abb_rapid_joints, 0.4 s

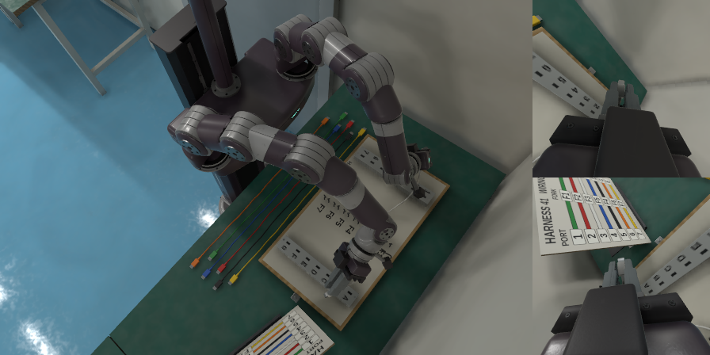R joints -14 64 7 73 126 -66 1, 537 -244 193, -2 -76 -65, -76 43 -49, 15. L joints -15 53 16 81 123 -62 9, 495 242 196, 0 77 -64, 76 42 49, 15. Torso joints 821. Base. Camera 613 -428 1305, -35 26 -90, 75 66 -10
T_ROB_R: MoveAbsJ [-13.5,63.6,6.7,73.1,126.5,-66.4,0.8], vmax, fine, tool0;
T_ROB_R: g_MoveTo 14.8;
T_ROB_L: MoveAbsJ [-15.3,53.5,16.3,81.5,123.4,-62.4,8.6], vmax, fine, tool0;
T_ROB_L: g_MoveTo 14.8;
Set_torso [820.8];
Set_base [0.0,0.0,0.0];

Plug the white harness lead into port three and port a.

T_ROB_R: MoveAbsJ [-12.8,69.6,6.1,60.5,131.2,-66.5,45.0], vmax, fine, tool0;
T_ROB_R: g_MoveTo 0.0;
T_ROB_L: MoveAbsJ [-15.2,52.1,21.2,77.6,126.7,-58.8,58.6], vmax, fine, tool0;
T_ROB_L: g_MoveTo 0.0;
Set_base [0.1,0.0,0.0];
